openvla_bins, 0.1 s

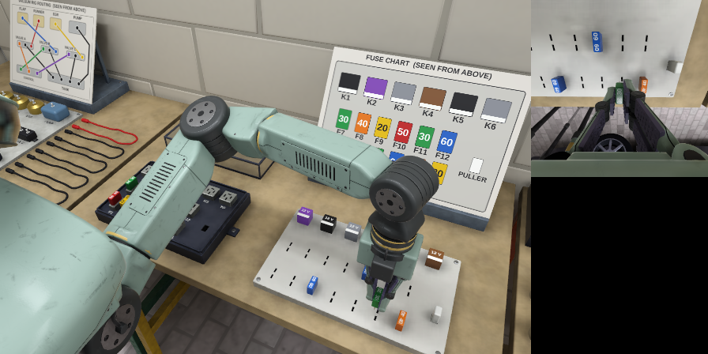R 195 201 688, 5 76 65, 89 27 -38, 11. Base. Camera 675, -5 -75 -65

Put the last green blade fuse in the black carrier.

116 116 128 128 128 128 0 128 128 128
